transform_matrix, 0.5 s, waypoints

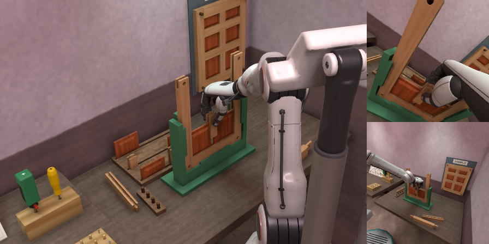R 519 -424 236, 21 -3 -98, 94 -28 22, 20, tips 20 50 178, 30 91 181, 5 92 181, -14 57 94, -31 55 85. Base. Camera -205 745 1133, 49 -67 -55, -83 -56 -5
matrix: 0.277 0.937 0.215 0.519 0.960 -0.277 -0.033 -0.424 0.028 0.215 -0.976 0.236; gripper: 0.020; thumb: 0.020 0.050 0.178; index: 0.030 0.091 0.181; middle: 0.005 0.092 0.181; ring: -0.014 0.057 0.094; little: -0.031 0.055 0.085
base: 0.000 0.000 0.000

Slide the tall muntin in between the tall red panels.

matrix: 0.277 0.937 0.214 0.518 0.961 -0.275 -0.037 -0.424 0.025 0.216 -0.976 0.195; gripper: 0.005; thumb: 0.021 0.066 0.173; index: 0.030 0.082 0.179; middle: 0.005 0.086 0.179; little: -0.030 0.056 0.084
